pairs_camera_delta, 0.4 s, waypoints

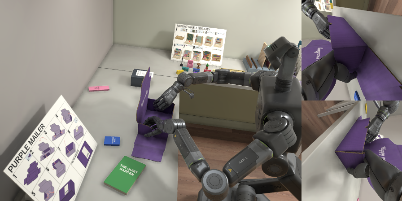R 45 39 1480, -71 48 52, -24 53 -81, 9, tips 18 43 124, 21 67 125, 4 67 125, -13 67 121, -27 67 109. L -18 165 1294, -78 47 41, -16 49 -86, 24, tips 15 -27 124, 21 -66 125, 4 -66 125, -13 -67 121, -27 -69 109. Base. Camera 1658, 9 -83 -56

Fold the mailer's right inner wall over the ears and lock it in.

R: position x=-2 y=+1 z=-2 rotation rx=+0.1 ry=-0.7 rz=+0.3 grip=-9 thumb thumb_x=-2 thumb_y=+7 thumb_z=-2 index index_x=+0 index_y=-2 index_z=+0 middle middle_x=-1 middle_y=+0 middle_z=-1 ring ring_x=+0 ring_y=-1 ring_z=+0 little little_x=+0 little_y=+1 little_z=+0 | L: position x=-3 y=+7 z=+3 rotation rx=-0.2 ry=+0.1 rz=+0.1 grip=+2 thumb thumb_x=+0 thumb_y=+1 thumb_z=+0 index index_x=+1 index_y=-2 index_z=+0 middle middle_x=+0 middle_y=+0 middle_z=+0 ring ring_x=+0 ring_y=+1 ring_z=+0 little little_x=-1 little_y=+0 little_z=+0 | base forward=+0 left=+0 turn_left=+0.0
